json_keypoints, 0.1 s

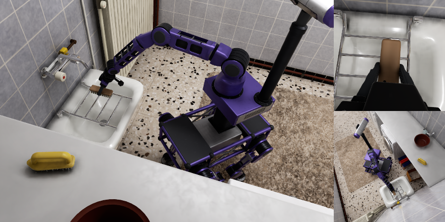R 534 -494 614, 30 -29 -91, -72 -69 -1, 43. Camera 781 666 1825, -34 -54 -77, -88 47 6
{"arm": {"points": [498.0, -459.2, 722.9, 556.3, -472.2, 614.2, 510.9, -516.1, 613.4]}}

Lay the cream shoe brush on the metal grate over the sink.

{"arm": {"points": [502.2, -462.1, 705.0, 557.5, -478.9, 596.5, 519.2, -516.1, 595.8]}}
